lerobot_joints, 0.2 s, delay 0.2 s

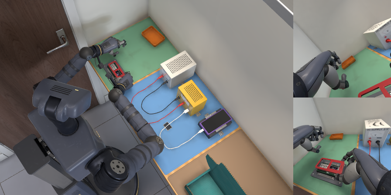R joints 47 -2 -85 94 0 -67 120, 443 252 922, 9 70 -71, 99 -12 1, 28, tips 15 17 124, 15 76 125, 6 45 63, -10 43 56, -22 41 51. L joints -8 29 16 117 42 -42 -8, 537 365 968, 57 -6 -82, -81 9 -58, 23, tips 17 -20 107, 17 -73 108, 6 -44 75, -10 -40 67, -21 -39 60. Torso joints 743. Base. Camera 46 -470 2372, 27 33 -91, 78 -63 0
{"right_j1.pos": 46.9, "right_j2.pos": -2.1, "right_j3.pos": -85.0, "right_j4.pos": 94.1, "right_j5.pos": -0.5, "right_j6.pos": -66.7, "right_j7.pos": 120.5, "right_grip.pos": 30, "right_thumb_x.pos": 15.1, "right_thumb_y.pos": 16.9, "right_thumb_z.pos": 124.5, "right_index_x.pos": 15.0, "right_index_y.pos": 75.6, "right_index_z.pos": 125.3, "right_middle_x.pos": 6.4, "right_middle_y.pos": 45.0, "right_middle_z.pos": 62.9, "right_ring_x.pos": -10.3, "right_ring_y.pos": 42.7, "right_ring_z.pos": 56.2, "right_little_x.pos": -22.0, "right_little_y.pos": 41.5, "right_little_z.pos": 50.7, "left_j1.pos": -7.6, "left_j2.pos": 29.2, "left_j3.pos": 16.3, "left_j4.pos": 117.1, "left_j5.pos": 41.7, "left_j6.pos": -41.9, "left_j7.pos": -8.2, "left_grip.pos": 24, "left_thumb_x.pos": 16.9, "left_thumb_y.pos": -20.4, "left_thumb_z.pos": 106.6, "left_index_x.pos": 16.7, "left_index_y.pos": -73.2, "left_index_z.pos": 107.7, "left_middle_x.pos": 6.1, "left_middle_y.pos": -43.8, "left_middle_z.pos": 74.6, "left_ring_x.pos": -10.0, "left_ring_y.pos": -40.3, "left_ring_z.pos": 66.6, "left_little_x.pos": -21.1, "left_little_y.pos": -39.1, "left_little_z.pos": 59.6, "t1.pos": 743.1, "forward.pos": 0.0, "left.pos": 0.0, "turn_left.pos": 0.0}

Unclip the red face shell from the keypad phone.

{"right_j1.pos": 45.0, "right_j2.pos": 14.1, "right_j3.pos": -84.8, "right_j4.pos": 112.4, "right_j5.pos": -1.2, "right_j6.pos": -69.7, "right_j7.pos": 121.1, "right_grip.pos": 14, "right_thumb_x.pos": 17.1, "right_thumb_y.pos": 40.4, "right_thumb_z.pos": 119.4, "right_index_x.pos": 18.0, "right_index_y.pos": 52.1, "right_index_z.pos": 119.8, "right_middle_x.pos": 6.4, "right_middle_y.pos": 44.5, "right_middle_z.pos": 63.2, "right_ring_x.pos": -10.7, "right_ring_y.pos": 42.2, "right_ring_z.pos": 56.0, "right_little_x.pos": -21.4, "right_little_y.pos": 41.0, "right_little_z.pos": 50.9, "left_j1.pos": -7.6, "left_j2.pos": 29.2, "left_j3.pos": 16.1, "left_j4.pos": 117.7, "left_j5.pos": 41.3, "left_j6.pos": -43.0, "left_j7.pos": -7.7, "left_grip.pos": 24, "left_thumb_x.pos": 16.8, "left_thumb_y.pos": -20.3, "left_thumb_z.pos": 106.6, "left_index_x.pos": 16.7, "left_index_y.pos": -72.8, "left_index_z.pos": 108.0, "left_middle_x.pos": 6.1, "left_middle_y.pos": -43.8, "left_middle_z.pos": 74.0, "left_ring_x.pos": -10.0, "left_ring_y.pos": -40.3, "left_ring_z.pos": 66.7, "left_little_x.pos": -20.9, "left_little_y.pos": -38.9, "left_little_z.pos": 59.7, "t1.pos": 742.5, "forward.pos": 0.0, "left.pos": 0.0, "turn_left.pos": 0.0}
